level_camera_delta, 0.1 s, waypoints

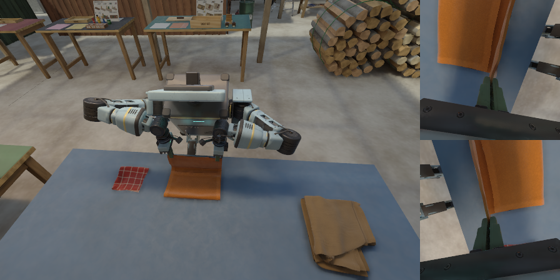R -238 790 657, 9 100 -1, -8 0 -100, 3. L 10 799 633, -8 100 -2, 8 2 100, 3. Base. Camera 1736, -3 72 69, 100 4 0

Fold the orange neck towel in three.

R500499498499500500501 L500499498501500500497 B500500500
